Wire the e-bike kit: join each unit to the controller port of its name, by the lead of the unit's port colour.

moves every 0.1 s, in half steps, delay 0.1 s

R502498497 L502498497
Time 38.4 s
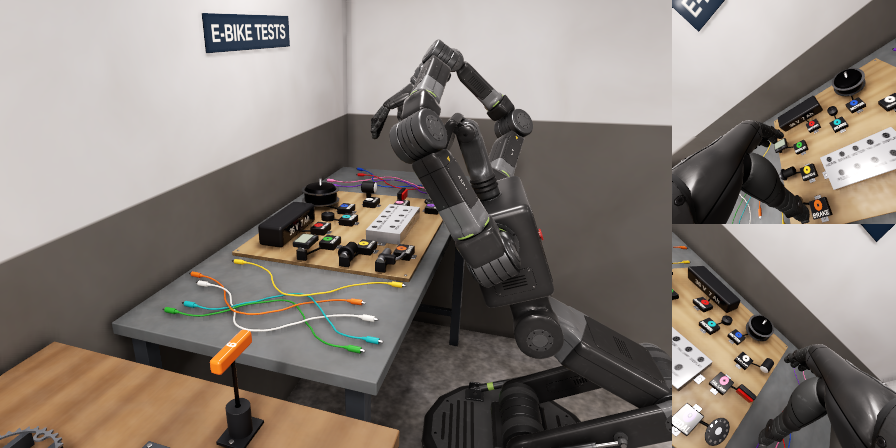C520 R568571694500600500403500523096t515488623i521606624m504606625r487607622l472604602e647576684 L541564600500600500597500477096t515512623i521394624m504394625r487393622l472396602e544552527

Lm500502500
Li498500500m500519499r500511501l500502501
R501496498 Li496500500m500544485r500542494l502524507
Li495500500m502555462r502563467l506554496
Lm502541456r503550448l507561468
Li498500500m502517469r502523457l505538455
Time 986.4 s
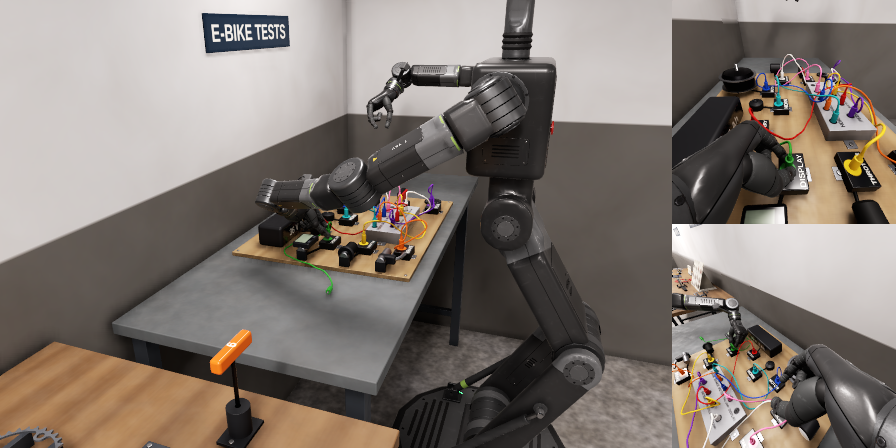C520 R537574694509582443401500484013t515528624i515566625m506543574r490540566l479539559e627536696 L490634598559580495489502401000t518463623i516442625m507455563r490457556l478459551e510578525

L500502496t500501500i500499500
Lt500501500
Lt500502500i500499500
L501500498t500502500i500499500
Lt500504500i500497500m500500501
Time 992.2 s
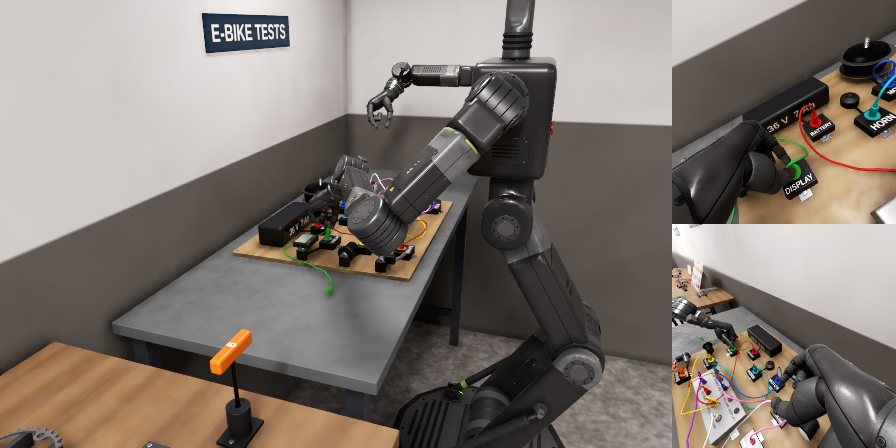C520 R537574694509582443401500484013t515528624i515566625m506543574r490540566l479539559e627536696 L492627597511596525590501456000t515463624i516445625m506456574r490460566l479461559e520590495

Lm500500497l501499497
Lm500500497r500500497
Lm500500497r500500497l500500498
Lt501489496i502511496m500500497l500500498
Lt501490497i502510497m500500497r500500497l500500498
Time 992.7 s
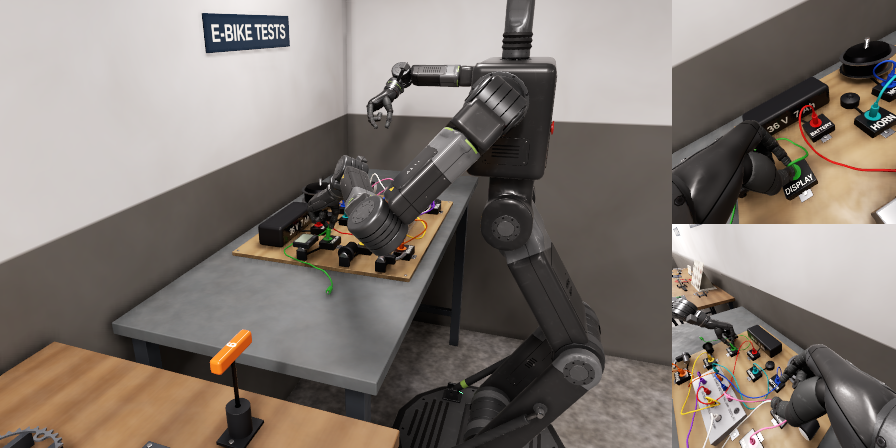C520 R537574694509582443401500484013t515528624i515566625m506543574r490540566l479539559e627536696 L491627597511596525590502456000t515463624i516447625m506456569r490459561l479460555e520590495

Lt501491497i502509497m500500497l500499498
Li501508497m500500497r500499497l500499498
Lt500493498i500506498m500500497l500499498
Lt500495499i500504499m500499499r499499499
L499500497t500496499i500503499m500500501r499499501l500500501
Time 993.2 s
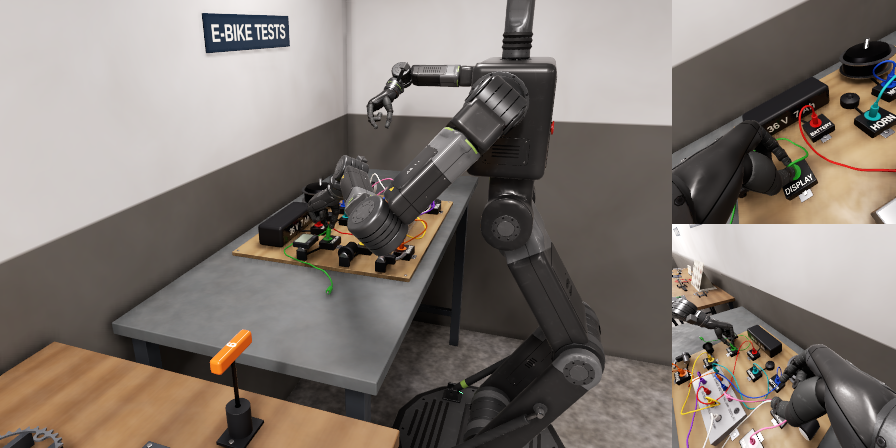C520 R537574694509582443401500484013t515528624i515566625m506543574r490540566l479539559e627536696 L492627597511596525590502456000t515464624i516446626m506456564r490459558l479459552e520590495

L495502497t500497499i500503499m500500503r500500502l500501502
L493506496m500501504r500500503l500501503
L494510494i500502499m500500504r500501503
L499512494t500497500m500500503r500501503l501500502
Lm500500502l501500502
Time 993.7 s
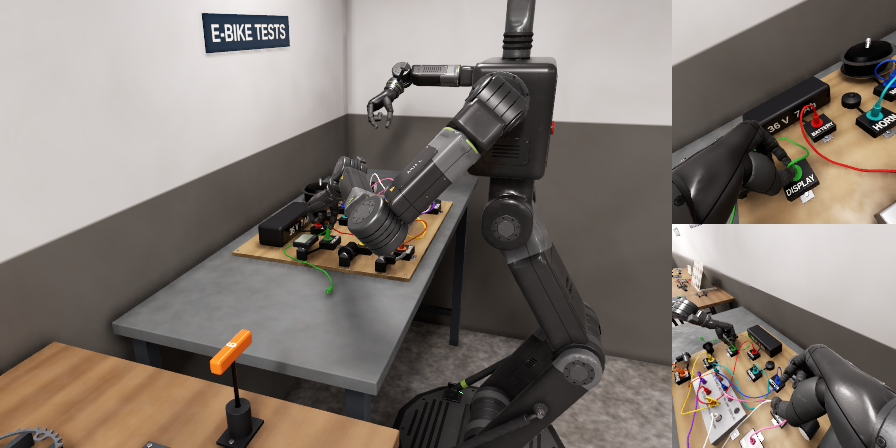C520 R537574694509582443401499484013t515528624i515566625m506543574r490540566l479539559e627536696 L491628597511596526590502456000t515464624i516446625m506456569r490459562l478460555e520590495

Lt500495499i500503499
Lt500496499
Li500502500
Lt500497499
hold
Lt500498499m500500501
Lr500500501
Li500501499l500501501
L501502498m500500501
L501498498i500501500
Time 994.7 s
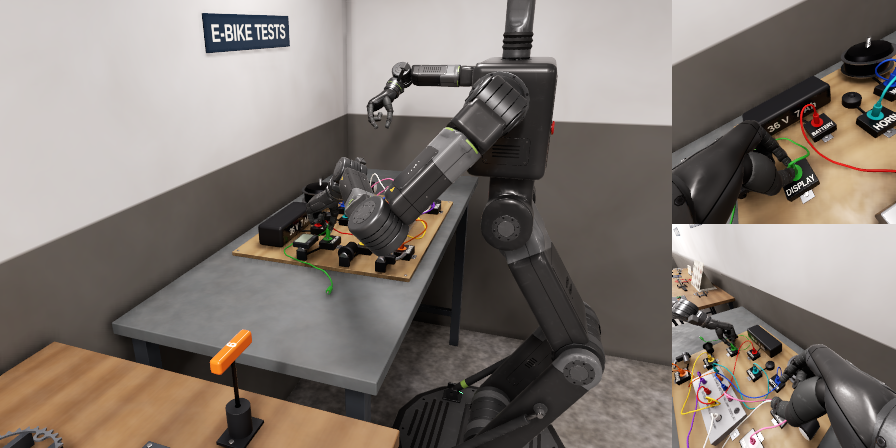C520 R537574694509582443401499484013t515528624i515566625m506543574r490540566l479539559e627536696 L491628597511596526590502456000t515464624i516447625m506456571r490460563l479461557e520591495

Lt500496500i500502500
Lt501493498i501506498m500500499r500500499l500499499
Lt501495499i501504499m500500498r500499498l500499498
hold
Li500503499
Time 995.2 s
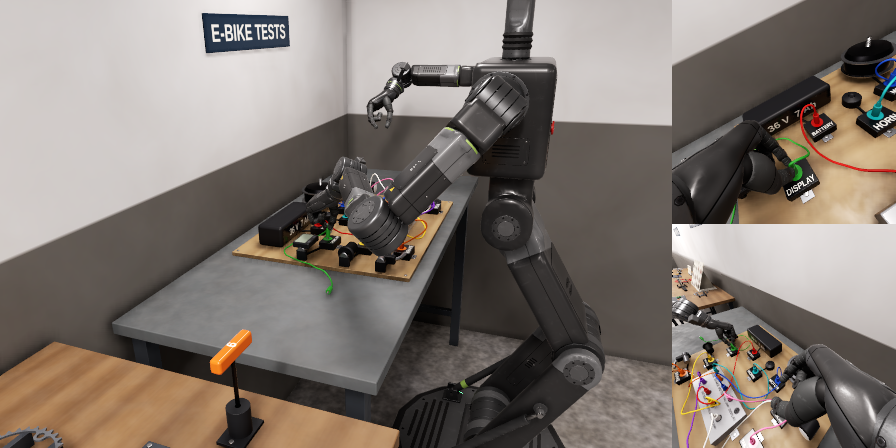C520 R537574694509582443401500484013t515528624i515566625m506543574r490540566l479539559e627536696 L491628597511596525590501456000t515463624i517446626m506456570r490459562l478460556e520590495

Lt500497499i500503499l501500500
Li500502499r500500501l501500501
Lt500498499i500501499m500500501
Lt500501500i499497500m500500502r500500502l500500502
Lt500504500i499493500r500501503l500501502
L499498497t500505500i499492500m500500502r500501503l500501503
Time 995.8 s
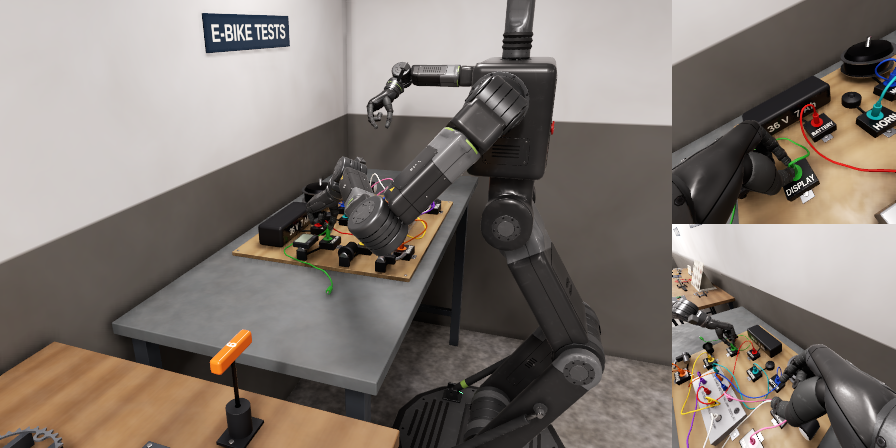C520 R537574694509582443401500484013t515528624i515566625m506543574r490540566l479539559e627536696 L491628597511596525590501456000t515464624i516445625m506457571r490459563l479460557e520590495

Li499493500m500500502
Lm500500502l500500501
hold
hold
hold
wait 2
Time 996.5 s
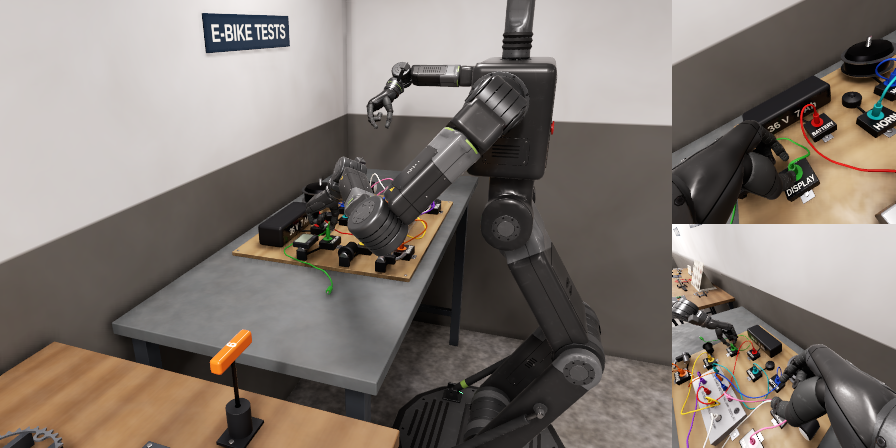C520 R537574694509582443401500484013t515528624i515566625m506543574r490540566l479539559e627536696 L490628597511596525590501456007t515469624i515437625m506456574r490460566l479461560e520590495

hold
L503496499
L504496500
L504494500
hold
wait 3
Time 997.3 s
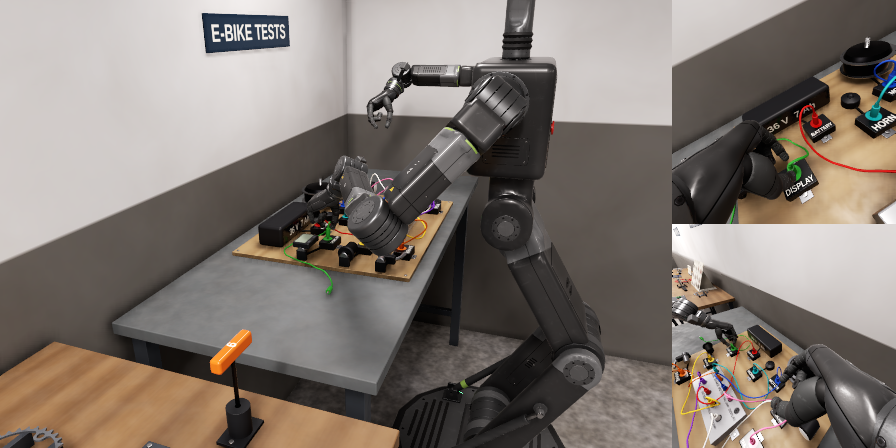C520 R537574694509582443401500484013t515528624i515566625m506543574r490540566l479539559e627536696 L491627598511596525590501456007t515469624i515437625m506456574r490460566l479461560e520590496

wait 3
L503500499
L506500502
hold
hold
L501498498
hold
hold
Lt500495500i500505500
hold
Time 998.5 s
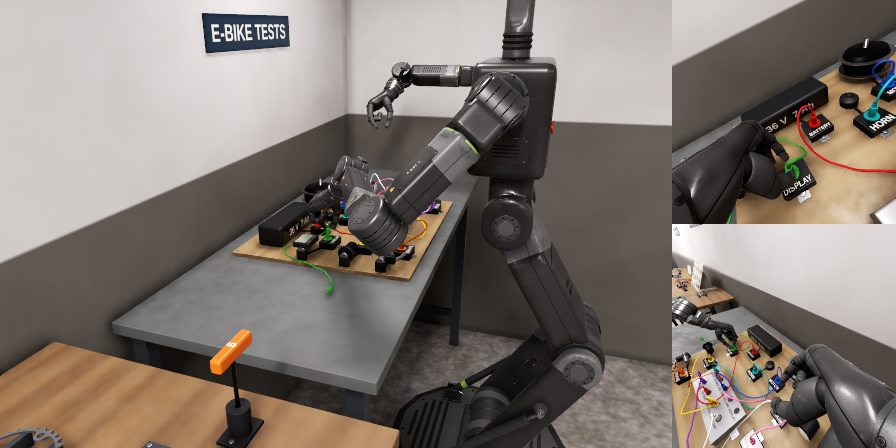C520 R537574694509582443401500484013t515528624i515566625m506543574r490540566l479539559e627536696 L492628598511596525590501456007t515469624i515437625m506456574r490460566l479461560e520591496

Lt500495500i500505500
Lt500495500i501505500
Lt500496500i501505500
Lt500495500
Lt501495498i501506498l500500499
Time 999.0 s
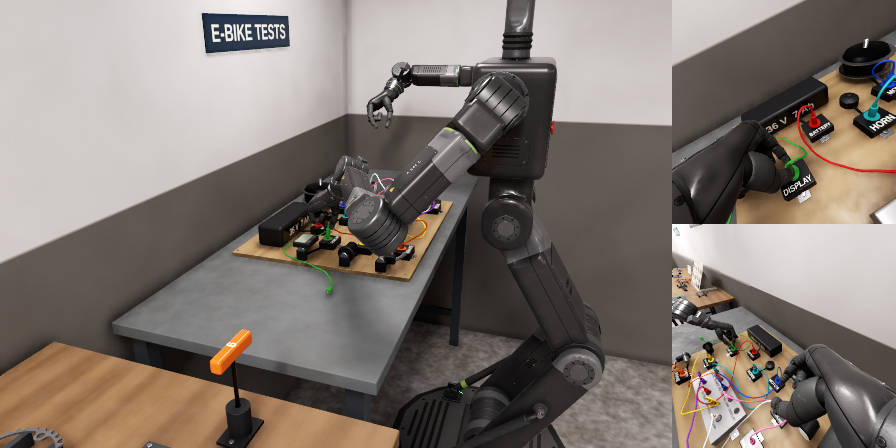C520 R537574694509582443401500484013t515528624i515566625m506543574r490540566l479539559e627536696 L492628598511596525590502456000t515463625i516444626m506456574r490460566l479461560e520591496

Lt501486495i502515495m500500497r500500497l500500497
Lt502480493i503521492l501500497
Lm500500497r500500497
Lt502481493m500500497r500500497l501499497
Lm500500497
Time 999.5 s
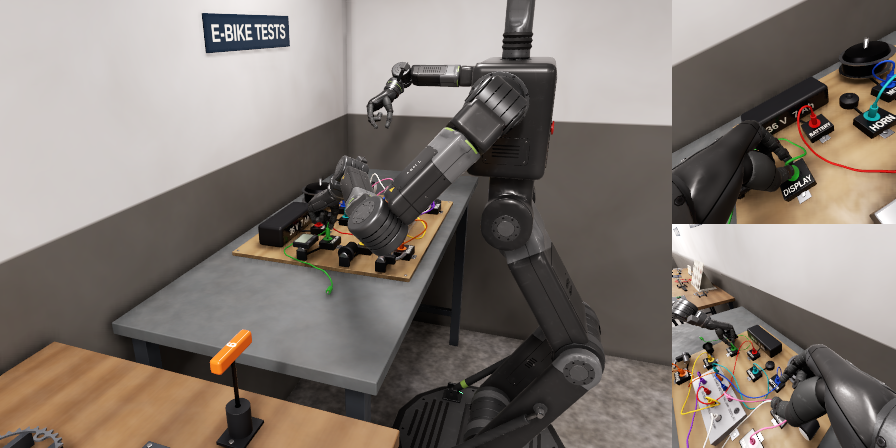C520 R537574694509582443401500484013t515528624i515566625m506543574r490540566l479539559e627536696 L492628598511596525590501456000t514458624i522450625m506456571r490460563l479461557e520591496

Lt502489496i497510496m500500497r500500497
Lt502494498i496505498m500500497r500500497l500500498
Lt502493498i497506497m500500497l500500498
Lt504491497i500510496m500500497r499499498l500499498
Lt503488496i501511496m500500497r499499498
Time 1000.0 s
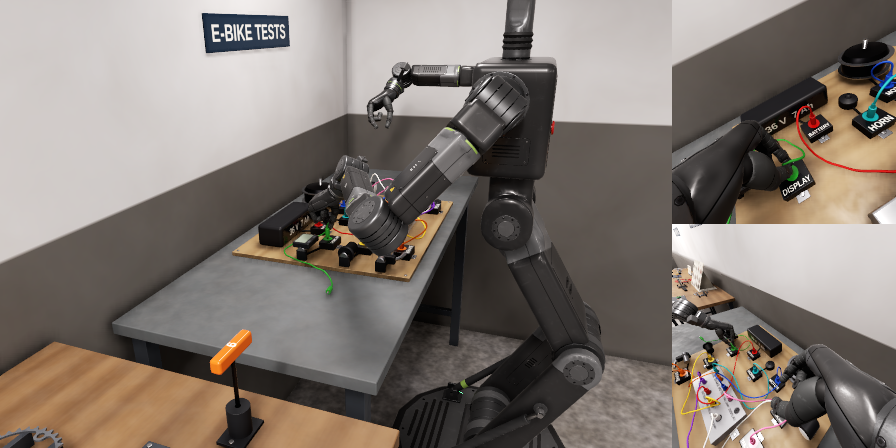C520 R537574694509582443401499484013t515528624i515566625m506543574r490540566l479539559e627536696 L492627598511596525590501456000t514458624i517449625m506456566r491460558l479460553e520591496

Lt502487495i502512495m500499498l500499499
Lt502485494i502514494m500499498r500499499l500499499
Lt502483493i502515493
Lt502488496i501510496r500499499
Lt503486495i502513495r500499499
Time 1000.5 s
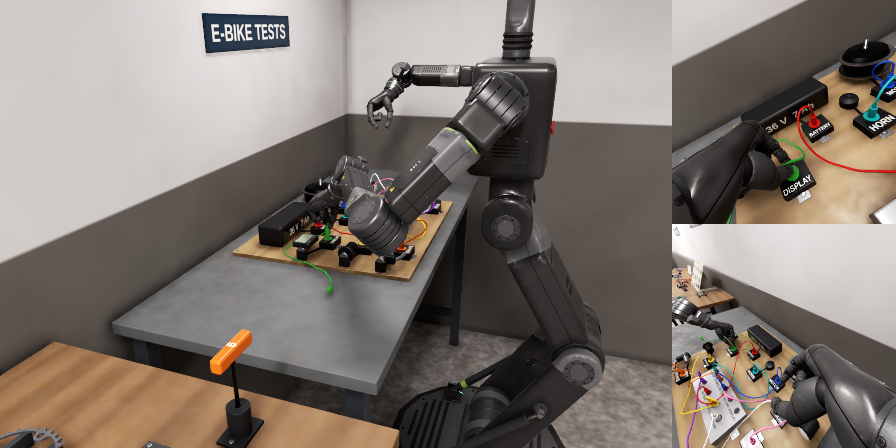C520 R537574694509582443401499484013t515528624i515566625m506543574r490540566l479539559e627536696 L492627598511596525590501456000t514458624i518450625m506455563r490458557l478458551e520591496

L502498501t501491497i500508497
L504498505t501493498i499506498r500499499
Lr500499500
Li500507497m500500501
Lt502491497
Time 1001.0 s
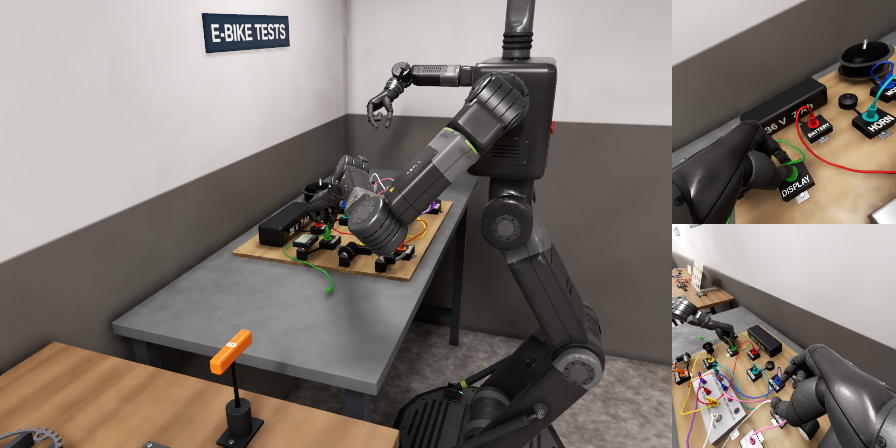C520 R537574694509582443401499484013t515528624i515566625m506543574r490540566l479539559e627536696 L492627599511596525590501456000t514459624i517450625m506455563r490457556l478458551e520591497

Li501507497
hold
L501498498
hold
Lt501494498i501505498m500500501r500500501l500500501
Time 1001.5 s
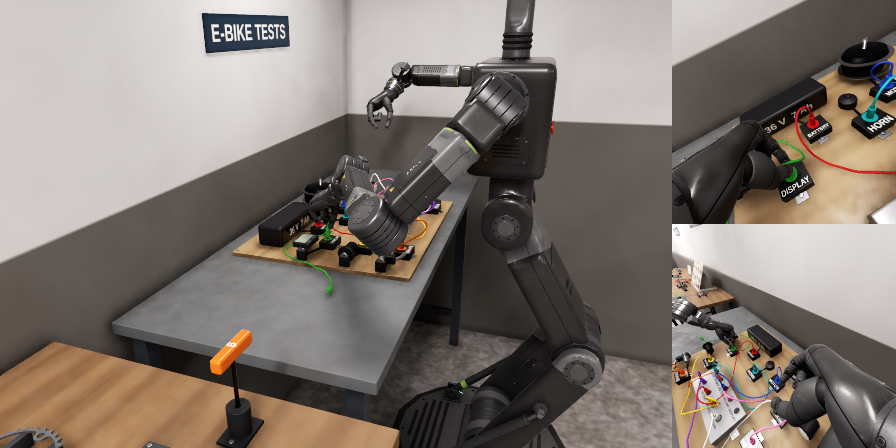C520 R537574694509582443401500484013t515528624i515566625m506543574r490540566l479539559e627536696 L492627599511596525590501456000t514458624i517450625m506455563r490457556l478458551e520591497

Lt501502499i500497500m500501505r500501502l501501504
Lt501511501i499488501m500500506r500502506l501502507
Lt500514501i498485501m500500506r500502508l500501505
Li498486500m500499504l500500502
Li499494500m500500502r500501503l500500502
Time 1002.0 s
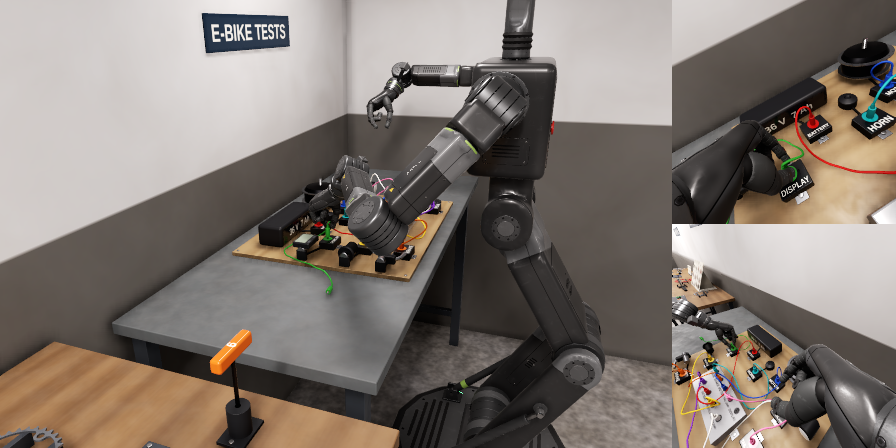C520 R537574694509582443401500484013t515528624i515566625m506543574r490540566l479539559e627536696 L492628599511596525590501456010t515470625i515436626m506455571r490460564l478460557e520591497

Lm500500502r500500502
hold
Ll500501501
Lm500501501
hold
Lm500501501
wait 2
L499498494
L496500488
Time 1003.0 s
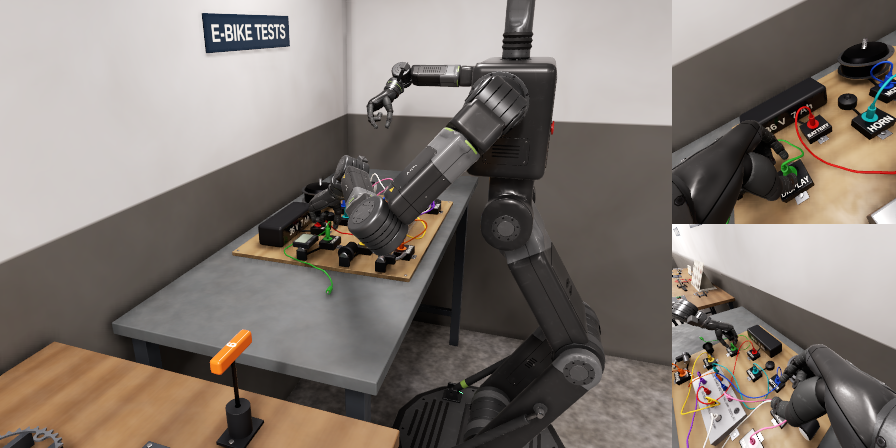C520 R537574694509582443401500484013t515528624i515566625m506543574r490540566l479539559e627536696 L492627599511596525590501456012t515472625i515434626m506457574r490460566l478461560e520591497

L494500487
hold
hold
hold
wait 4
L500498496501510498500
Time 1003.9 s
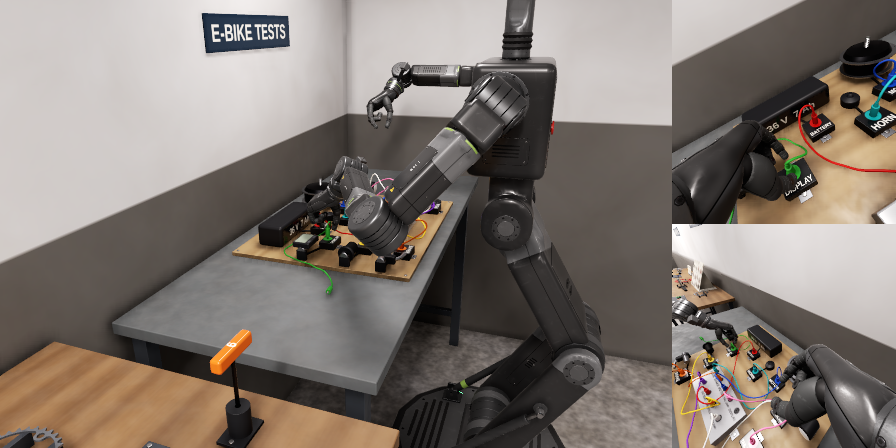C520 R537574694509582443401500484013t515528624i515566625m506543574r490540566l479539559e627536696 L491628598511596525590501456012t515472625i515434626m506457574r490460566l478461560e520591496

L499498497501522498500
L498500496503532499500
L498500499504538498500
L497500498505544496500
L498498499506548494500
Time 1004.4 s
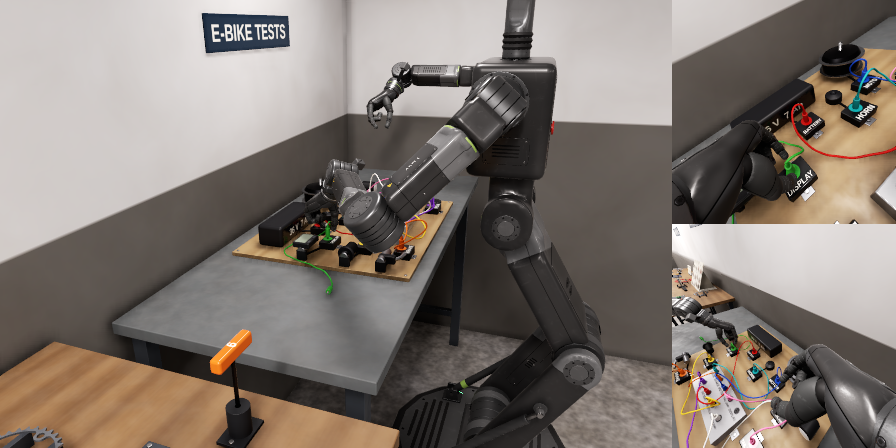C520 R537574694509582443401500484013t515528624i515566625m506543574r490540566l479539559e627536696 L491628598519595523575501434012t515472625i515434626m506457574r490460566l478461560e516586492

L497500498507548493500
L497500498507548493500
L496502500506550490500
L496502500506550490500
L497502501506548487500
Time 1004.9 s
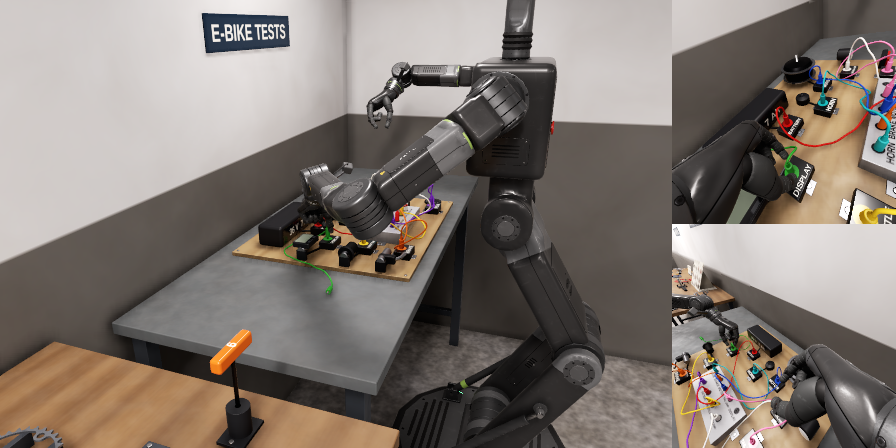C520 R537574694509582443401500484013t515528624i515566625m506543574r490540566l479539559e627536696 L490629598534593517543501410012t515472625i515434626m506457574r490460566l478461560e511580494

L499502502506548487500
L499502502505548484500
L497502501505548482500
L497502501503542481500
L499502502502536482500
